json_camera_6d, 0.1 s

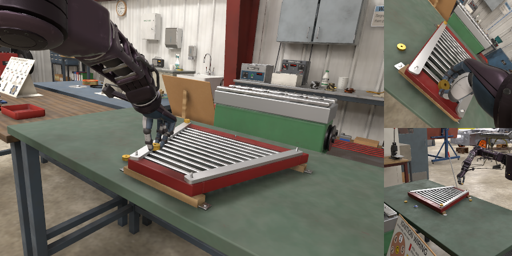R -90 40 658, -7 96 27, 51 -19 83, 19, tips 13 22 104, 21 53 105, 6 53 105, -9 36 47, -18 35 42. Base. Camera 335, 7 -96 -27
{"arm": {"position": [-0.090, 0.040, 0.658], "rotation": [-0.854, -0.198, 0.481, 0.515, -0.194, 0.835], "gripper": 0.019, "thumb": [0.013, 0.022, 0.104], "index": [0.021, 0.053, 0.105], "middle": [0.006, 0.053, 0.105], "ring": [-0.009, 0.036, 0.047], "little": [-0.018, 0.035, 0.042]}, "base": [0.000, 0.000, 0.000]}

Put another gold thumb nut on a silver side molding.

{"arm": {"position": [-0.111, 0.033, 0.677], "rotation": [-0.922, -0.168, 0.349, 0.380, -0.221, 0.898], "gripper": 0.004, "thumb": [0.014, 0.033, 0.101], "index": [0.020, 0.048, 0.104], "middle": [0.005, 0.047, 0.103], "ring": [-0.009, 0.036, 0.047], "little": [-0.018, 0.035, 0.042]}, "base": [0.000, 0.000, 0.000]}
